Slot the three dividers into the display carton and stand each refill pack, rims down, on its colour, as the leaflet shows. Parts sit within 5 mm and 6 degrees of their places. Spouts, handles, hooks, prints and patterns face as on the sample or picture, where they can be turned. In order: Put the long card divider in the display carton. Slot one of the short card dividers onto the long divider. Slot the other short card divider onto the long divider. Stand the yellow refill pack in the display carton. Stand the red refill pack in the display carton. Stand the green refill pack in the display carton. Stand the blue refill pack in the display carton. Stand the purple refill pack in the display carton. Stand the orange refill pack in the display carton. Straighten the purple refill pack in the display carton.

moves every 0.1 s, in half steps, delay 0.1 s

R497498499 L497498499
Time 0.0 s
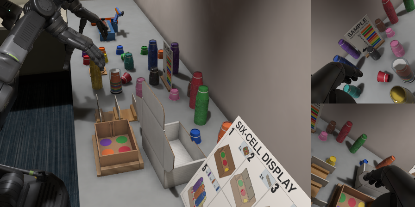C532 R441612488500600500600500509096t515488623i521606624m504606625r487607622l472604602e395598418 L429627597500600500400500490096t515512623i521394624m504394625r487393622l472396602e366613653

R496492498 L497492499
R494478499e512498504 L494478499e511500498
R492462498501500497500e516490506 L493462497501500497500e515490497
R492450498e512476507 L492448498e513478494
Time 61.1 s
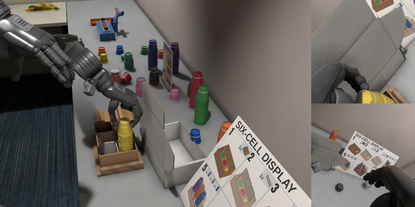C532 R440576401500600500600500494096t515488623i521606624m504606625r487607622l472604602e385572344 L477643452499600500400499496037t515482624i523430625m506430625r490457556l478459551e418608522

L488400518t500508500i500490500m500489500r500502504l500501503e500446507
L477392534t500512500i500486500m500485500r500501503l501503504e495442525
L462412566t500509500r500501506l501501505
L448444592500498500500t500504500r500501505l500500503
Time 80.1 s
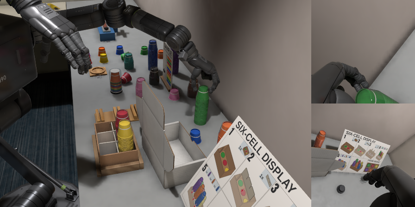C532 R447576420500600500594500465096t515488623i521606624m504606625r487607622l472604602e378572381 L548647511500600500400500510042t515483624i524426625m507426625r490460566l479461560e462588563

Lt500495500i500505500m500505500
Lt500498500i500501500m500501500
Lt500493499i499502499m500502499r500500499l500500499
Lt500490498i499503499m500503498r500500497l501500497
L498494501
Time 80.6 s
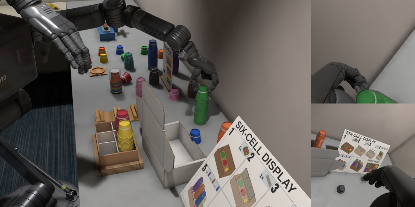C532 R447576420500600500594500465096t515488623i521606624m504606625r487607622l472604602e378572381 L548647511500600500400500510036t515481625i524430625m507430625r490460565l478461559e462588563

L498488501t501491498i500506499m499505498r500500497l501499497
L497474499r500500497
L496458501500498500500t501492499l500500498
L496436501500492500500m500505499r500500497l500500498
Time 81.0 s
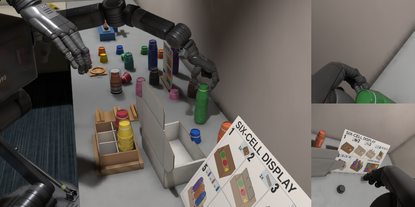C532 R447576420500600500594500465096t515488623i521606624m504606625r487607622l472604602e378572382 L548643511500600500400500509034t515480624i524431625m506431625r490460561l479460555e461587563

L493414500500484500500
L478398500500476500500t500491499m500504500r500499497l500499498e488448489
L460386500500470500500e481434496
L432390499500468500500i499504499l500499498e473426511
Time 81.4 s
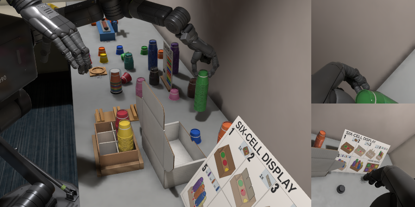C532 R447576420500600500594500465096t515488623i521606624m504606625r487607622l472604602e378572382 L544625511500600500400500494034t515480624i524431625m506431626r490459558l478459553e459577562

L406404500500468500500e467428527
L387432503500468500500r500499499e466434535
L374460505501466502500
L367482502501466502500
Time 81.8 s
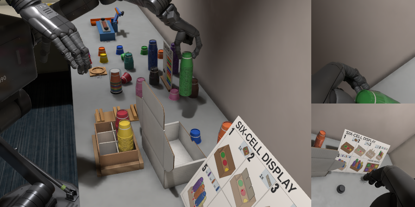C532 R447576420500600500594500465096t515488623i521606624m504606625r487607622l472604602e378572382 L527611511501600500403501475033t515479624i524431625m506431626r490459557l478459552e454566567

L361494501499466503500r499499499e472464526
L361500496499466503500e474464515
L364506490499466503500e479466497
L367514473501466502500e487470473
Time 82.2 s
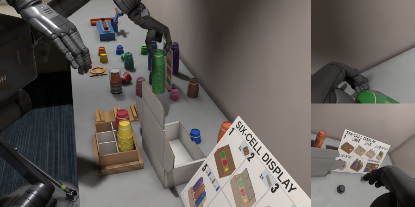C532 R447576420500600500594500465096t515488623i521606624m504606625r487607622l472604602e378571382 L497610511502600500413501451033t515479624i524431625m506431626r490458556l478459551e447556573

L376524455501468502500e495476446
L391534431499468503500e503482414
L410544411499466503500e508492386
L431548404501468504500e508504375
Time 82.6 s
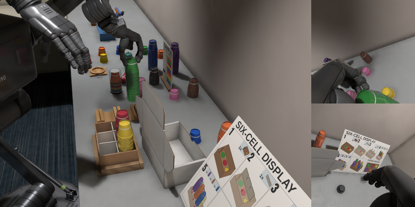C532 R447576420500600500594500465096t515488623i521606624m504606625r487607622l472604602e378572382 L478615501502600500424501435033t515479624i524431625m506431626r490458556l478459551e446553564

L456542412501474502500
L473532431499480503500
L483522453498486501500
L491512475498492501500
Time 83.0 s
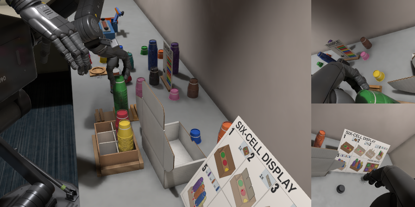C532 R447576419500600500594500465096t515488623i521606624m504606625r487607622l472604602e378572382 L470623485500600501436501423033t515479624i524431625m506431626r490458556l478459551e447554542

L496504491
hold
hold
hold
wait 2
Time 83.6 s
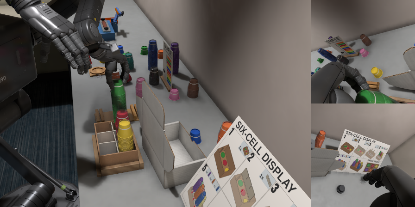C532 R447576420500600500594500465096t515488623i521606624m504606625r487607622l472604602e378572382 L469624482500600500438501421033t515479624i524431625m506431626r490458556l478459551e447556537

L499498506
hold
L501498504
hold
hold
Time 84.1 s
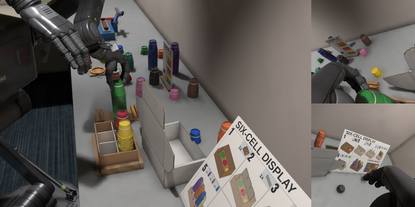C532 R447576420500600500594500465096t515488623i521606624m504606625r487607622l472604602e378572382 L470624482500600500438500421033t515479624i524431625m506431626r490458556l478459551e447556538

hold
L499506503498498501500
L499516503498498504500
L499520503
L499518503
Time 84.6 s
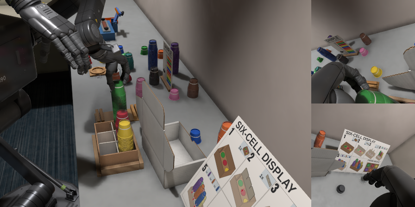C532 R447576420500600500594500465096t515488623i521606624m504606625r487607622l472604602e378572382 L470625482499600500439499421033t515479624i524431625m506431626r490458556l478459551e448557538

L499518503
L498516501
L497510502
hold
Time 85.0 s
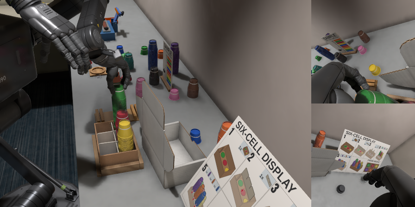C532 R447576420500600500594500465096t515488623i521606624m504606625r487607622l472604602e378572382 L470629482499600499439499421033t515479624i524431625m506431626r490458556l478459551e449559537

L499506503
hold
hold
L498494501
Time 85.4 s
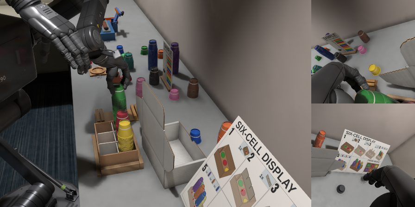C532 R447576420500600500594500465096t515488623i521606624m504606625r487607622l472604602e378572382 L470629482499600499439499421033t514479624i524431625m506431626r490458556l478459551e449559537

L498482501
L498466501
L498456504
L498462504
